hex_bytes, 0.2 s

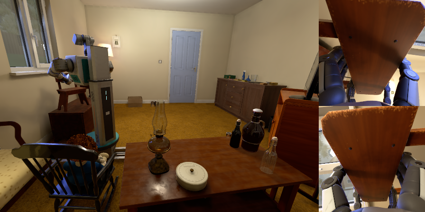R -1311 191 2137, -97 9 21, 8 100 -3, 110, tips 0 -69 144, 23 58 147, 0 59 147, -23 60 147. L -1363 192 2013, -82 10 56, -9 -100 3, 113, tips 0 74 145, 23 -56 147, 0 -57 147, -23 -59 147. Base. Camera 652, 1 28 96, 100 -2 0

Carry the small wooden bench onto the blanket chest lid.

8038098017F38017F03FD8008008008008008008008008008008008007FE7F980380080080038580080080080080780F8007F18028007F17FC800800800
